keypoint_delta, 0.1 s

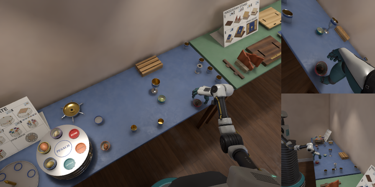R 425 1191 693, 0 100 0, -82 0 58, 72, tips 15 3 125, 21 90 126, 4 90 126, -13 91 122, -27 92 108. Base. Camera 1268, 2 85 53, 100 -2 0

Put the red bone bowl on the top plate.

R499510499504500498497500504t500500500i500500500m500500500r500500500l500500500 B500500500
